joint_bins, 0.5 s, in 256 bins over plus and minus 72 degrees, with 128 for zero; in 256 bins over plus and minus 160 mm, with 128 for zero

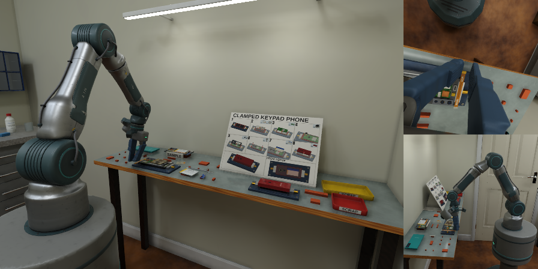R joints -12 26 112 12 50 5, 475 132 46, -16 13 -98, 4 99 13, 16. Torso joints 29. Base. Camera -331 -626 405, 88 42 -22, 43 -90 1

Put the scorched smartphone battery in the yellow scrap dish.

129 127 126 125 131 115 157 128 128 128 128
